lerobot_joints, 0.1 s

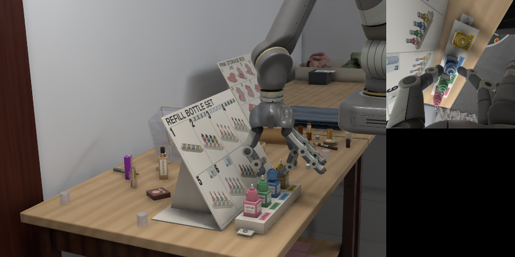R joints -62 21 -6 129 -5 35 -153, 283 342 103, 0 0 -100, -96 -28 0, 32, tips 0 -29 176, 30 125 157, 0 26 178, -30 122 160. Torso joints 748. Base. Camera -167 1629 543, 45 -86 -24, -89 -46 -3
{"j1.pos": -62.5, "j2.pos": 21.3, "j3.pos": -6.2, "j4.pos": 128.6, "j5.pos": -4.6, "j6.pos": 35.3, "j7.pos": -152.5, "grip.pos": 21, "thumb_x.pos": 0.0, "thumb_y.pos": -28.8, "thumb_z.pos": 175.6, "index_x.pos": 30.3, "index_y.pos": 125.0, "index_z.pos": 156.7, "middle_x.pos": 0.0, "middle_y.pos": 26.2, "middle_z.pos": 178.0, "ring_x.pos": -30.3, "ring_y.pos": 121.9, "ring_z.pos": 159.6, "t1.pos": 748.2, "forward.pos": 0.0, "left.pos": 0.0, "turn_left.pos": 0.0}

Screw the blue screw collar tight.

{"j1.pos": -61.5, "j2.pos": 21.6, "j3.pos": -5.2, "j4.pos": 128.8, "j5.pos": -4.7, "j6.pos": 34.4, "j7.pos": -155.1, "grip.pos": 16, "thumb_x.pos": 0.0, "thumb_y.pos": -24.9, "thumb_z.pos": 175.6, "index_x.pos": 30.3, "index_y.pos": 124.2, "index_z.pos": 156.8, "middle_x.pos": 0.0, "middle_y.pos": 21.4, "middle_z.pos": 178.0, "ring_x.pos": -30.3, "ring_y.pos": 124.4, "ring_z.pos": 157.3, "t1.pos": 748.3, "forward.pos": -0.2, "left.pos": 0.0, "turn_left.pos": 0.0}
